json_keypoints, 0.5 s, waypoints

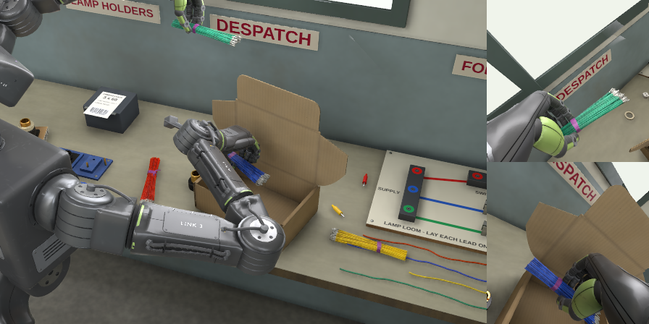R 501 -238 131, 26 -6 -96, 95 -15 26, 21, tips 16 27 124, 20 63 125, 4 63 125, -13 63 122, -28 61 110. L 634 -13 369, -1 -21 -98, -100 2 0, 19, tips 16 -29 124, 21 -64 125, 4 -62 125, -13 -60 121, -28 -60 109. Base. Camera -464 -907 1114, 63 43 -64, 56 -83 0
{"right": {"points": [470.4, -231.0, 247.0, 481.9, -235.4, 125.9, 521.0, -241.3, 136.7], "thumb": [15.6, 27.0, 124.0], "index": [20.3, 63.0, 125.1], "middle": [3.7, 63.0, 124.9], "ring": [-12.5, 62.6, 121.8], "little": [-27.6, 60.8, 109.6]}, "left": {"points": [634.4, 11.7, 486.1, 614.2, -12.8, 368.7, 653.0, -13.5, 368.6], "thumb": [16.3, -28.8, 123.9], "index": [21.0, -63.6, 125.2], "middle": [4.5, -61.5, 124.6], "ring": [-13.0, -59.9, 120.5], "little": [-27.8, -59.9, 109.4]}, "base": [0.0, 0.0, 0.000]}

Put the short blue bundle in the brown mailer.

{"right": {"points": [469.2, -298.7, 252.1, 490.4, -299.6, 133.3, 515.4, -300.1, 140.6], "thumb": [14.3, 47.2, 118.0], "index": [20.1, 51.6, 122.1], "middle": [4.0, 57.6, 122.9], "ring": [-12.1, 58.5, 120.3], "little": [-27.5, 61.4, 109.6]}, "left": {"points": [634.4, 12.2, 486.3, 621.6, -12.5, 369.0, 645.7, -12.9, 368.9], "thumb": [15.3, -47.8, 117.9], "index": [20.6, -53.5, 122.1], "middle": [4.7, -55.1, 122.0], "ring": [-13.0, -58.9, 120.5]}}
